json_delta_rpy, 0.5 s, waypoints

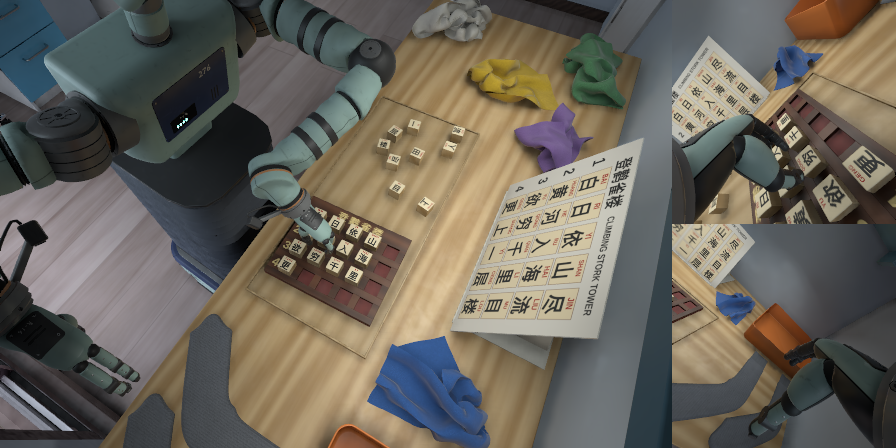R 419 -425 1083, 0 0 -100, 100 -1 0, 81, tips 13 -10 103, 18 89 104, 3 90 105. L 468 -61 831, -1 0 -100, -99 -13 1, 18, tips 12 -18 104, 12 -61 105, 5 -37 56. Base. Camera 710 -331 1580, -28 39 -87, 82 57 -1

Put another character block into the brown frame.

{"right": {"position": {"x": 0.1, "y": 0.8, "z": 0.2}, "rotation": {"roll": -0.1, "pitch": 0.1, "yaw": 0.0}, "thumb": {"thumb_x": -0.1, "thumb_y": 0.1, "thumb_z": 0.0}, "index": {"index_x": 0.0, "index_y": -0.2, "index_z": 0.1}, "middle": {"middle_x": 0.0, "middle_y": -0.1, "middle_z": 0.1}}, "left": {"position": {"x": 0.5, "y": 183.5, "z": 5.2}, "rotation": {"roll": 0.3, "pitch": -0.5, "yaw": 4.2}, "grip": 0.24, "thumb": {"thumb_x": 0.1, "thumb_y": 0.2, "thumb_z": 0.0}, "index": {"index_x": -0.1, "index_y": 0.2, "index_z": -0.1}, "middle": {"middle_x": 0.0, "middle_y": 0.3, "middle_z": 6.3}}, "base": {"forward": 0.2, "left": 0.0, "turn_left": 0.0}}
